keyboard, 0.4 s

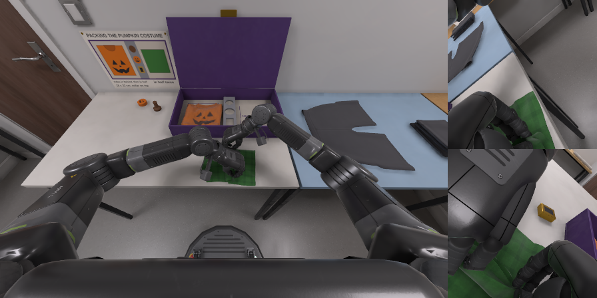R 36 545 387, 0 100 0, -100 0 0, 0, tips 15 47 121, 21 60 126, 4 58 125, -12 52 122, -28 54 109. L 36 544 265, 0 100 0, -100 0 0, 0, tips 16 -44 122, 20 -57 126, 5 -54 125, -13 -51 122, -27 -52 109. Base. Head 0 52. Camera 1373, 0 81 58, 100 0 0

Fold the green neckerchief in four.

R> z48 thumb -6 -65 22 index 1 43 10 middle 0 34 5 ring 0 19 -1 little -1 22 0 L> z48 thumb -6 65 22 index 1 -46 11 middle 0 -34 6 ring 0 -26 0 little 1 -26 0
